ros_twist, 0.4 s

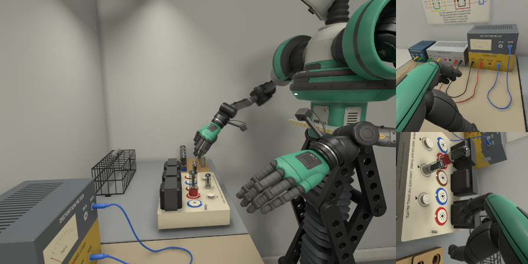R 406 -210 154, 37 -25 -89, 59 81 1, 47, tips 14 16 125, 24 78 126, 6 77 125, -10 40 66, -21 39 60. L 340 279 201, 50 -32 -81, -78 -57 -26, 96, tips 15 12 123, 21 -106 124, 4 -106 125, -13 -107 122, -28 -104 102. Base. Camera 507 685 411, -9 -98 -18, -100 10 -1

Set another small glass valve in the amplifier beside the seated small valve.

right_twist: {linear: {x: 0.029, y: -0.224, z: -0.063}, angular: {x: -0.05, y: -0.05, z: -0.12}}
right_gripper: {position: 0.047}
right_thumb: {thumb_x: 0.000, thumb_y: 0.000, thumb_z: 0.000}
right_index: {index_x: 0.000, index_y: 0.000, index_z: 0.000}
right_middle: {middle_x: 0.000, middle_y: 0.000, middle_z: 0.000}
right_ring: {ring_x: 0.000, ring_y: 0.000, ring_z: 0.000}
right_little: {little_x: 0.000, little_y: 0.000, little_z: 0.000}
left_twist: {linear: {x: 0.000, y: 0.000, z: 0.000}, angular: {x: 0.00, y: 0.00, z: 0.00}}
left_gripper: {position: 0.096}
left_thumb: {thumb_x: 0.000, thumb_y: 0.000, thumb_z: 0.000}
left_index: {index_x: 0.000, index_y: 0.000, index_z: 0.000}
left_middle: {middle_x: 0.000, middle_y: 0.000, middle_z: 0.000}
left_ring: {ring_x: 0.000, ring_y: 0.000, ring_z: 0.000}
left_little: {little_x: 0.000, little_y: 0.000, little_z: 0.000}
cmd_vel: {linear: {x: 0.000, y: 0.000}, angular: {z: 0.000}}
